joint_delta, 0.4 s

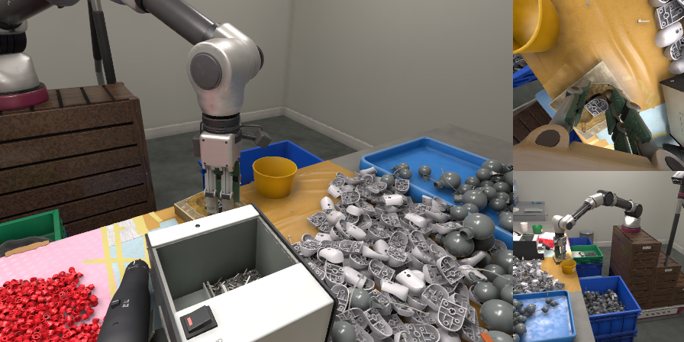R joints -32 66 52 0 62 -15, 939 266 798, 0 1 -100, 74 -68 0, 38. Camera 1377 51 1131, -73 48 -48, 53 84 3

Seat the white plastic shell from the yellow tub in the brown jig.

R500504499500498500511
